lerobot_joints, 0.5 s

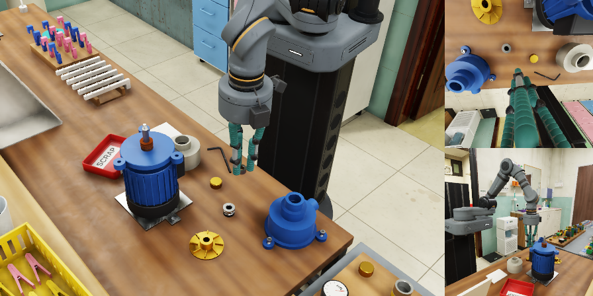R joints -59 48 31 116 -10 37 -33, 470 197 82, 0 0 -100, 56 -83 0, 20. Torso joints 750. Base. Camera 1048 639 732, -58 -50 -64, -66 75 1
{"j1.pos": -58.5, "j2.pos": 47.7, "j3.pos": 31.3, "j4.pos": 116.3, "j5.pos": -9.6, "j6.pos": 37.4, "j7.pos": -32.6, "grip.pos": 16, "t1.pos": 750.3, "forward.pos": 0.0, "left.pos": 0.0, "turn_left.pos": 0.0}

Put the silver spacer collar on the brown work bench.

{"j1.pos": -62.4, "j2.pos": 49.6, "j3.pos": 40.5, "j4.pos": 119.6, "j5.pos": -5.5, "j6.pos": 22.6, "j7.pos": -27.0, "grip.pos": 12, "t1.pos": 750.3, "forward.pos": 0.0, "left.pos": -0.1, "turn_left.pos": 0.0}
